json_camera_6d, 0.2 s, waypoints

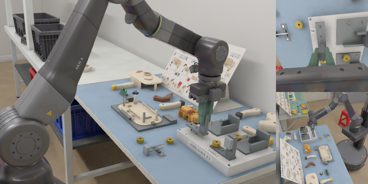R 215 86 1023, -3 93 36, 88 -15 46, 16. Base. Camera 545, 3 -93 -36
{"arm": {"position": [0.215, 0.086, 1.023], "rotation": [-0.478, -0.328, 0.815, 0.878, -0.145, 0.457], "gripper": 0.016}, "base": [0.000, 0.000, 0.000]}

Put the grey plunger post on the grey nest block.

{"arm": {"position": [0.215, 0.092, 1.025], "rotation": [-0.478, -0.328, 0.815, 0.878, -0.145, 0.457], "gripper": 0.007}, "base": [0.000, 0.001, -0.001]}
